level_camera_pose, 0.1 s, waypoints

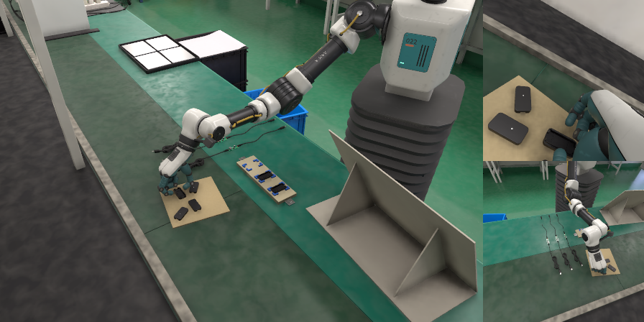R -196 798 871, 9 98 -19, -83 -3 -55, 19, tips 17 23 106, 17 71 107, 6 43 74, -10 40 66, -21 39 59. Base. Camera 810, 0 61 79, 100 1 0
R451700468509598481417497445019t500500500i500500500m500500500r500500500l500500500 B500500500

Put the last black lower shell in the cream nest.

R451702468509598481416497445020t499499500i500499500l500500499
